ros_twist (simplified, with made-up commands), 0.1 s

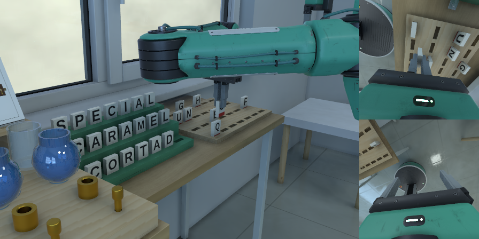R 467 -237 265, 0 0 -100, 0 -100 0, 110. L 480 227 64, 0 0 -100, 97 22 0, 11. Base. Camera -266 1002 369, 73 -60 -32, -63 -78 2

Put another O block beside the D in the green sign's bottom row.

right_twist: {linear: {x: 0.000, y: 0.000, z: 0.000}, angular: {x: 0.00, y: 0.00, z: 0.00}}
right_gripper: {position: 0.110}
left_twist: {linear: {x: -0.035, y: 0.241, z: -0.020}, angular: {x: 0.00, y: 0.00, z: 0.00}}
left_gripper: {position: 0.000}
cmd_vel: {linear: {x: 0.000, y: 0.000}, angular: {z: 0.00}}
